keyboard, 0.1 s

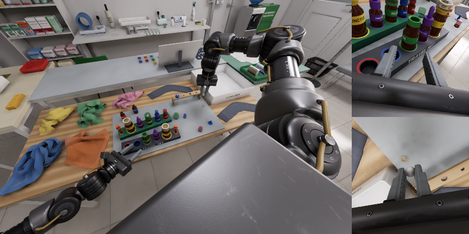R 177 487 591, 0 100 0, -100 0 4, 17. L -204 559 245, 50 31 81, 85 0 -52, 48. Base. Head -36 51. Camera 636, 0 78 63, 100 0 0

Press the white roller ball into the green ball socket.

R> a21 s16 q7 x6
